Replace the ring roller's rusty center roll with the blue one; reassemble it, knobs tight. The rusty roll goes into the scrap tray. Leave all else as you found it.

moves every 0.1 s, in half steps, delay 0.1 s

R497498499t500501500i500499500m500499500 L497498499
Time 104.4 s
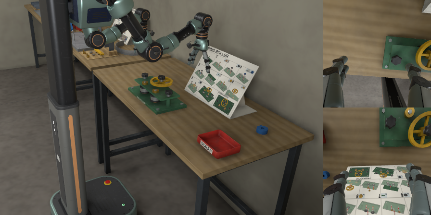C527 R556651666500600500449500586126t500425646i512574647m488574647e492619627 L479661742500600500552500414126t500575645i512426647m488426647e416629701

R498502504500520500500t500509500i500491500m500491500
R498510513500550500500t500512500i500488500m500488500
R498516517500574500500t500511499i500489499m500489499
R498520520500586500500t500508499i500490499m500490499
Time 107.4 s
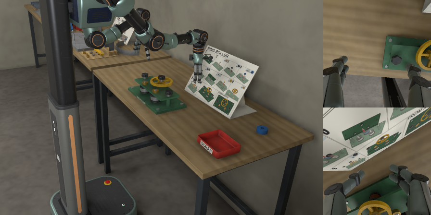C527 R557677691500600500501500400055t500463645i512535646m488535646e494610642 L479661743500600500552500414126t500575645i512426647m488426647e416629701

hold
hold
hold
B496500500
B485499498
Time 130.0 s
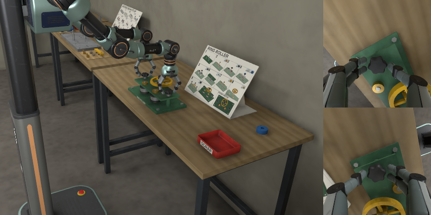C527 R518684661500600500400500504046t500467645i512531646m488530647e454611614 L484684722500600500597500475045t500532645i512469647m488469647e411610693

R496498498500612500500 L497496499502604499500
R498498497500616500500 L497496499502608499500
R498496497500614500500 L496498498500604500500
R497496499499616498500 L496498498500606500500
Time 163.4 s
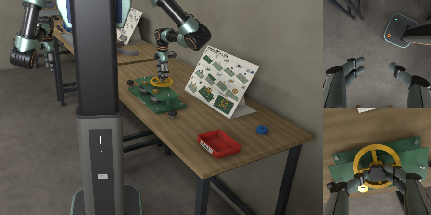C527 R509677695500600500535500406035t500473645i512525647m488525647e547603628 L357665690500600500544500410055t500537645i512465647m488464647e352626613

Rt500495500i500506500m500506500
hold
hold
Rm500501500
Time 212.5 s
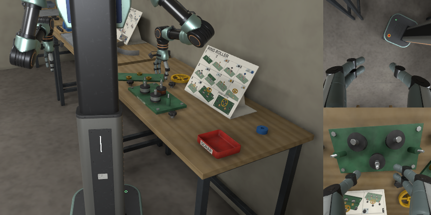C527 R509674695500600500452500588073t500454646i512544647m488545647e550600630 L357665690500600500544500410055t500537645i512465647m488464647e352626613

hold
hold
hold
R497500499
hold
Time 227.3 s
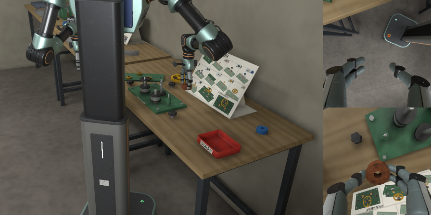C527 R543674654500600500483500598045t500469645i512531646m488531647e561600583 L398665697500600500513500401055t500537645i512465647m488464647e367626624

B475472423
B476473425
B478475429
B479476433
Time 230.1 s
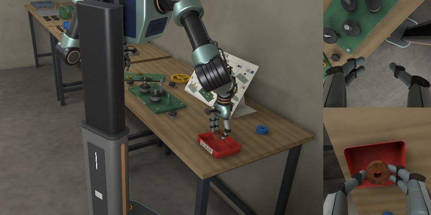C527 R571693567500600500459500591045t500469645i512531646m488531647e545599501 L455665683500600500467500406055t500537645i512465647m488464647e397626631

R500502496
hold
R498496501500500500500
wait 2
R498510504
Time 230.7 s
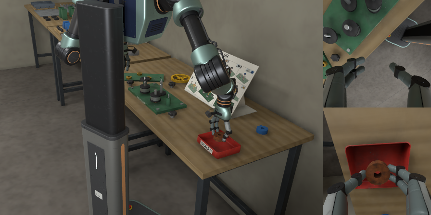C527 R571694566500600500455500590045t500469645i512531646m488531647e544599501 L455665683500600500467500406055t500537645i512465647m488464647e397626631

R497524506
R496530505
R497530502
R497528499
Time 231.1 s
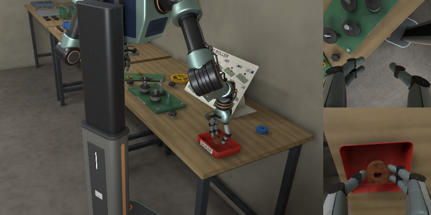C527 R571699567500600500456500590045t500469645i512531646m488531647e539604504 L455665683500600500467500406055t500537645i512465647m488464647e397626631

R500522500
R498512501
hold
hold
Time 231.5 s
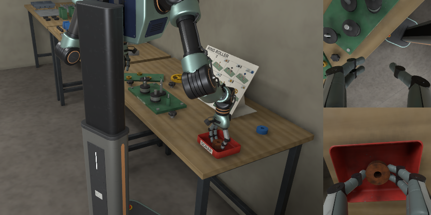C527 R571704567500600500455500590045t500469645i512530646m488531646e535608506 L455665683500600500467500406055t500537645i512465647m488464647e397626631

hold
R499500498t500513497i500490498m500489498
Rt500499500i500499500m500499500
Rt500498500i500501500m500501500
Rt500498500i500503500m500503500
Rt500497500i500504500m500504500
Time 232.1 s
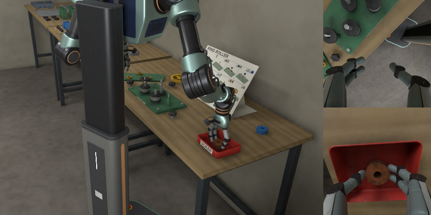C527 R571704567500600500455500590049t500466645i512532647m488533647e535608506 L455665683500600500467500406055t500537645i512465647m488464647e397626631

Rt500493500i500508500m500508500
R498500501t500492500i500508500m500508500
hold
hold
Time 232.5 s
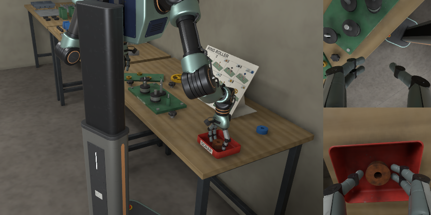C527 R571705567500600500455500590065t500458645i512540647m488541647e535609507 L455665683500600500467500406055t500537645i512465647m488464647e397626631

hold
R500486500t500499500
R500464500
R499452498
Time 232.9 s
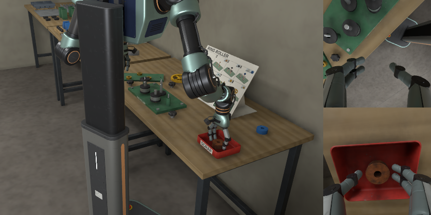C527 R571703567500600500456500590067t500457645i512541647m488542647e536608506 L455665683500600500467500406055t500537645i512465647m488464647e397626631

R499456498
R511460507
R532460521
R558470536500498500500
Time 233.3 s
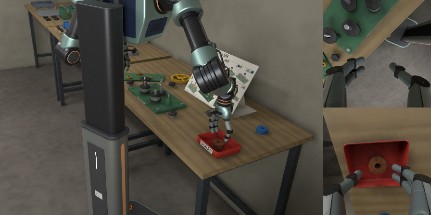C527 R573693568500600500455500590067t500457645i512541646m488542647e544600502 L455665683500600500467500406055t500537645i512465647m488464647e397626631

R578492548
R589506555500498500500
R589510555
R591508554500498500500
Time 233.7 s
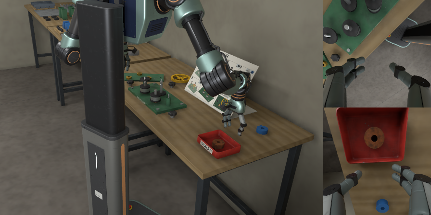C527 R591692578500600500454500589067t500457645i512541646m488542647e551607511 L455665683500600500467500406055t500537645i512465647m488464647e397626631

R588508553
R591508554499498498500
R591508554499498498500
R585508553
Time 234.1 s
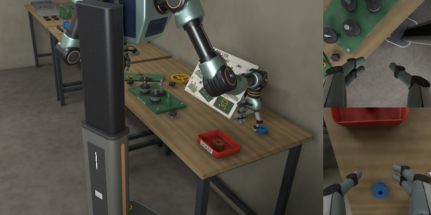C527 R611694591499600500453500588067t500457645i512541646m488542647e557617532 L455665683500600500467500406055t500537645i512465647m488464647e397626631

R580506547499498498500
R567504540
R545502527
R524500514
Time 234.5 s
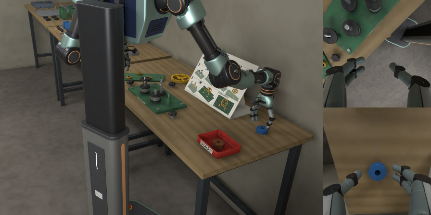C527 R628696601499600499452500588067t500457645i512541646m488542647e566619553 L455665683500600500467500406055t500537645i512465647m488464647e397626631

R509498504
hold
hold
hold
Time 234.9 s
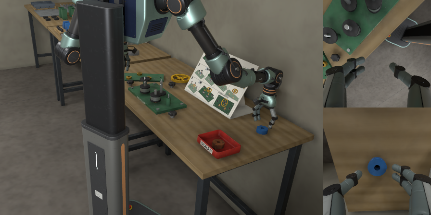C527 R630696602500600499452500588067t500457645i512541646m488542647e568618557 L455665683500600500467500406055t500537645i512465647m488464647e397626631

hold
R499510498502498499500
R499524498
R497530499
R497530499
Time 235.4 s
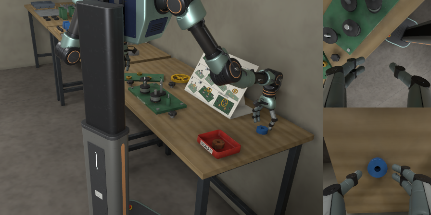C527 R630699602500600500451500587067t500457645i512541646m488542647e567618558 L455665683500600500467500406055t500537645i512465647m488464647e397626631

R497524499
R498516501
R497508499
R499502498
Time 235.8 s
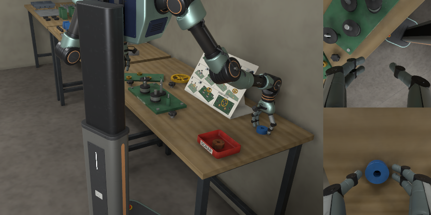C527 R630705602500600500451500587067t500457645i512541646m488542647e567618561 L455665683500600500467500406055t500537645i512465647m488464647e397626631

hold
hold
hold
Rt500505500i500495500m500495500
hold
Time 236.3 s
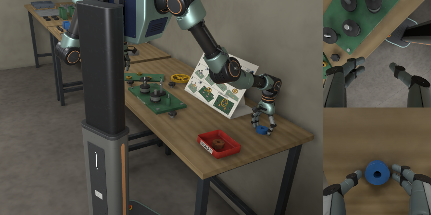C527 R630705602500600500451500587067t500457645i512541647m488542647e567618562 L455665683500600500467500406055t500537645i512465647m488464647e397626631

Rt500505500i500495500m500495500
Rt500505500i500495500m500495500
Rt500505500i500495500m500495500
Rt500505500i500495500m500495500
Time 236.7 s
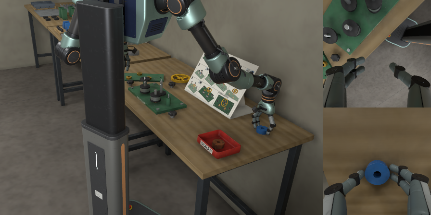C527 R630705602500600500451500587054t500464645i512535647m488535647e567618562 L455665683500600500467500406055t500537645i512465647m488464647e397626631

Rt500505500i500495500m500495500
Rt500499500i500495500m500495500
Rt500501500i500499500m500499500
Rt500511498i500493499m500493499
Rt500521495i500487497m500487497
Rt500527492i500481495m500481495
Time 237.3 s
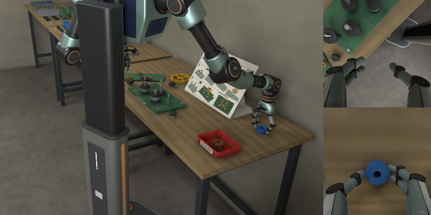C527 R630705602500600500451500587047t500467646i512531647m488531647e567618562 L455665683500600500467500406055t500537645i512465647m488464647e397626631

R497490499
R497476499t500526491i500479494m500479494
R495460499500502500500
R486450496500504500500
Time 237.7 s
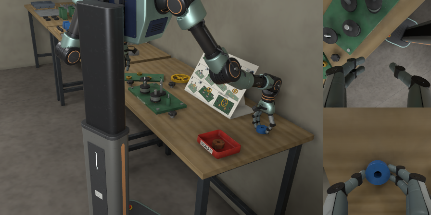C527 R630704602500600500451500587045t500469645i512531647m488531647e567618560 L455665683500600500467500406055t500537645i512465647m488464647e397626631

R465446488500512500500
R434450478500522500500
R414460471500528500500
R406464468501532502500
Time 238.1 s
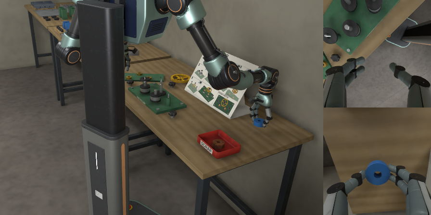C527 R620693599500600500462500593045t500469645i512531647m488531647e561619543 L455665683500600500467500406055t500537645i512465647m488464647e397626631

R406464468501534502500
R410466471500532500500
R407468470500532500500
R406468468501534502500
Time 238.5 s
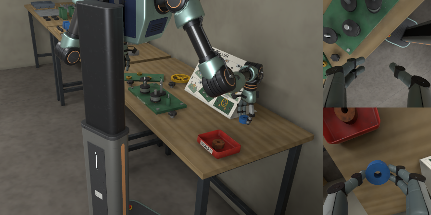C527 R599685592501600500487500599045t500469645i512531647m488531647e554615524 L455665683500600500467500406055t500537645i512465647m488464647e397626632

R409466469501532502500
R409466469500532500500
R411468470500532500500
R419472475501528502500
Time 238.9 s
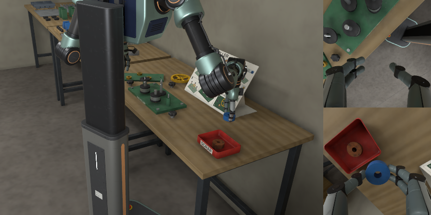C527 R582679585501600500509500600045t500469645i512531647m488531647e550609513 L455665683500600500467500406055t500537645i512465647m488464647e397626632

R435476479501522502500
R454482485499516503500
R474488492498510501500
R490494499
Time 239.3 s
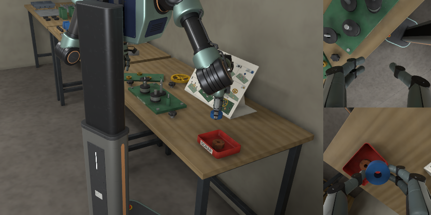C527 R567675580500600500526500597045t500469645i512531647m488531647e547603505 L455665683500600500467500406055t500537645i512465647m488464647e398626632

hold
hold
hold
B501501503
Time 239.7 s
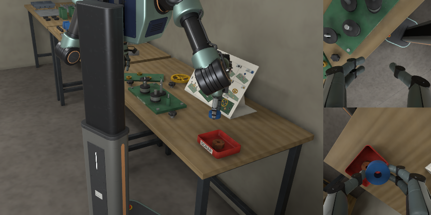C527 R566674580500600500528500596045t500469645i512531647m488531647e546603505 L455665683500600500467500406055t500537645i512465647m488464647e397626631

B503504510
B506508521
R497496502500500500500 B509513532
R496496505 B512517543
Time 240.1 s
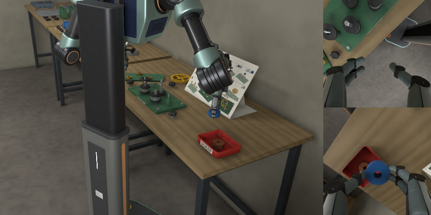C527 R566674585500600500525500597045t500469645i512531647m488531647e548603509 L452665684500600500470500405055t500537645i512465647m488464647e396626631

B515521553
B517524560
B518527567
B519529571
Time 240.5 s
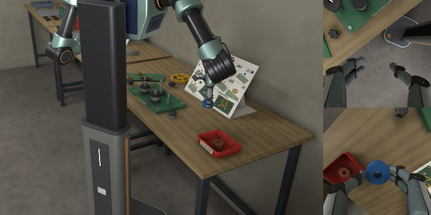C527 R561674611500600500509500600045t500469645i512531647m488531647e556603534 L433665691500600500485500401055t500537645i512465647m488464647e385626631

B520530575
B520531578
B520531577
B520530574
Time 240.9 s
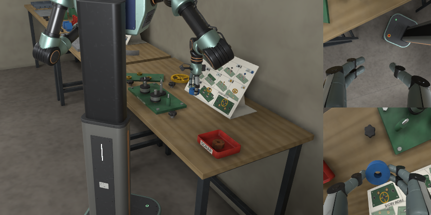C527 R547675648500600500486500599045t500469645i512531647m488531647e559603571 L404665696500600500508500400055t500537645i512465647m488464647e372626626

B519528571
B517526566
B516524560
B514520551
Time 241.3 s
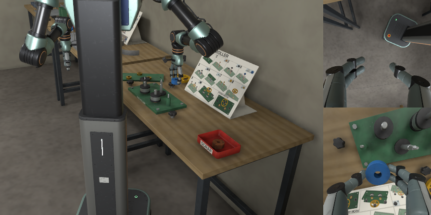C527 R526674679500600500465500594045t500469645i512531647m488531647e555603606 L375665695500600500530500405055t500537645i512465647m488464647e360626619

B512517544
B509512532
B506508522
B503504510
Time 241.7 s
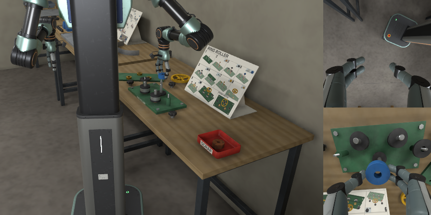C527 R509674695500600500453500588045t500469645i512531647m488531647e548603627 L358665691500600500543500410055t500537645i512465647m488464647e353626613

hold
hold
hold
hold
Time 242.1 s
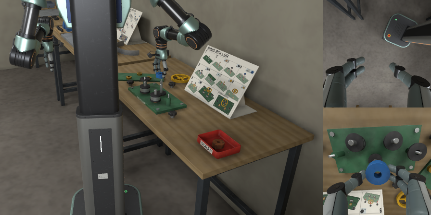C527 R508674697500600500451500587045t500469645i512531647m488531647e547602630 L357665690500600500544500410055t500537645i512465647m488464647e352626613

hold
hold
hold
hold
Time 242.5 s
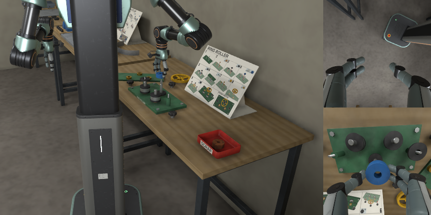C527 R507674697500600500451500587045t500469645i512531647m488531647e547602630 L356665690500600500544500410055t500537645i512465647m488464647e353626613

R505498493
R509498488500502500500
R507498492
hold
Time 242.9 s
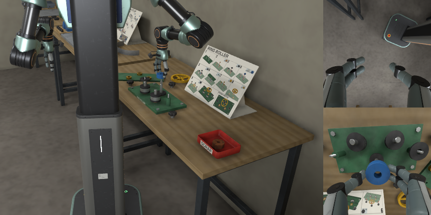C527 R509675695500600500452500588045t500469645i512531647m488531647e550599630 L357665690500600500544500410055t500537645i512465647m488464647e353626613

R499496498
R499496498
hold
hold
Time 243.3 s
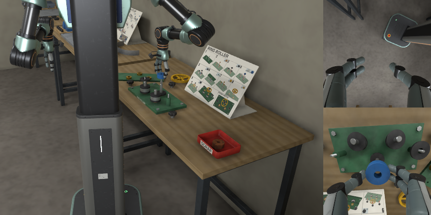C527 R509675695500600500452500588045t500469645i512531647m488531647e551599630 L356665690500600500544500410055t500537645i512465647m488464647e353626613

R498502497
R497508495502500499500
R498512497
R498514497
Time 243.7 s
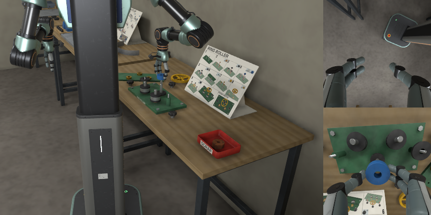C527 R509676695500600500452500588045t500469645i512531647m488531647e549600629 L357665690500600500544500410055t500537645i512465647m488464647e352626613

R497520499
R498528501
R499534498
R499534498
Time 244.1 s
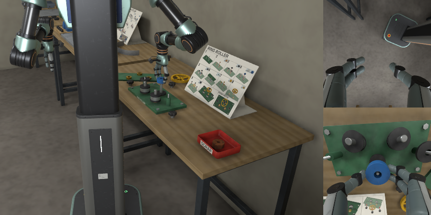C527 R509682695500600500452500588045t500469645i512531647m488531647e543605625 L356665690500600500544500410055t500537645i512465647m488464647e352626613

R499534498
R499534498
R499534498
R500532500
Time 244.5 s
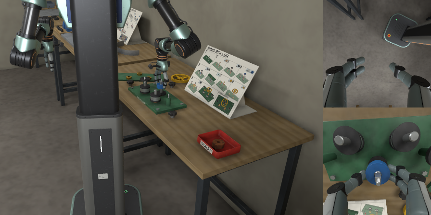C527 R509691695500600500452500588045t500469645i512531647m488531647e535611623 L356665690500600500544500410055t500537645i512465647m488464647e352626613

R500528500
R499524498
R499512498
R499502498
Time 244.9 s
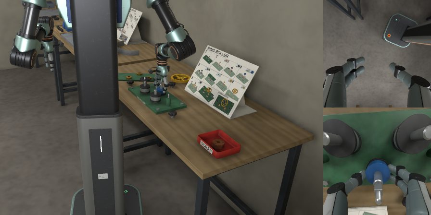C527 R509697695500600500452500588045t500469645i512531647m488531647e530614622 L356665690500600500544500410055t500537645i512465647m488464647e353626613

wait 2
R499500498t500513497i500489498m500489498
Rt500499500i500499500m500499500
Rt500499500i500501500m500501500
Rt500498500i500503500m500503500
Rt500497500i500504500m500504500
Rt500493500i500508500m500508500
Rt500488500i500512500m500512500
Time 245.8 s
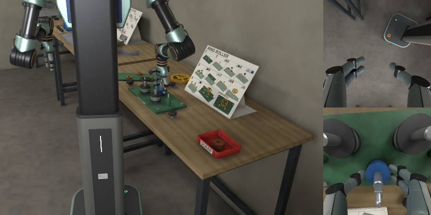C527 R509698695500600501452500588051t500465645i512534647m488534647e529615622 L356665690500600500544500410055t500537645i512465647m488464647e353626613

Ri500509500m500509500
hold
Rt500498500
R500488500
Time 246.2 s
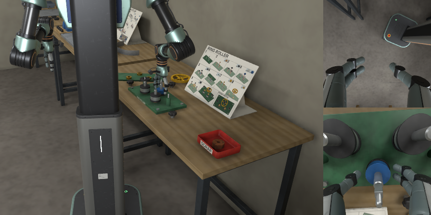C527 R509698695500600501452500588073t500454645i512544647m488544647e529615622 L356665690500600500544500410055t500537645i512465647m488464647e352626613

R500470500
R500454500
R500444500
R499440498
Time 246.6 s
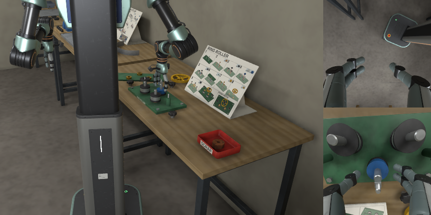C527 R509690695501600501452500588074t500454645i512545647m488545647e536610623 L356665690500600500544500410055t500537645i512465647m488464647e352626613

R499440498
R499446498
R500456500
R494462506
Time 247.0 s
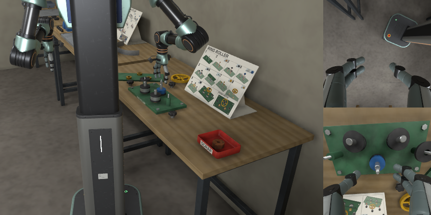C527 R509679695501600501452499588074t500454645i512545647m488545647e545604626 L356665690500600500544500410055t500537645i512465647m488464647e352626613

R483464519
R472474532
R461496541
R455512546
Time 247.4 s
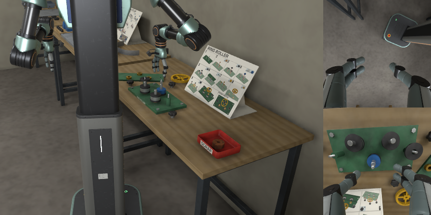C527 R505672699500600501452500588074t500454645i512545647m488545647e544606630 L357665690500600500544500410055t500537645i512465647m488464647e352626613

R447518553
R442520560
R442522563
R448520558
